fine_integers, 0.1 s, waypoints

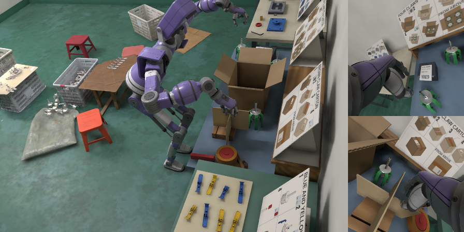R 546 -337 179, 0 0 -100, 100 1 0, 18, tips 16 31 124, 23 65 125, 6 64 125, -10 40 65. L 449 459 284, 9 4 -99, -87 -48 -10, 40, tips 15 -19 124, 24 -74 125, 6 -74 125, -10 -40 67. Base. Camera 844 -1530 1326, -34 66 -67, 93 34 -14
54585,-33705,17868,-22061,-22311,41,1773,1555,3137,12355,2326,6468,12520,637,6351,12474,-974,4041,6540,44875,45933,28448,-26282,15574,-870,3992,1506,-1948,12434,2363,-7434,12537,647,-7446,12505,-976,-4023,6656,0,0,0

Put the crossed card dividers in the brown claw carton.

54491,-33740,15668,-22167,-22194,-104,1668,1455,2837,12455,2426,6468,12520,637,6451,12574,-974,4041,6640,44898,45909,28442,-26282,15573,-869,4044,1518,-1925,12437,2359,-7437,12551,679,-7450,12525,-978,-4040,6626,38,19,1
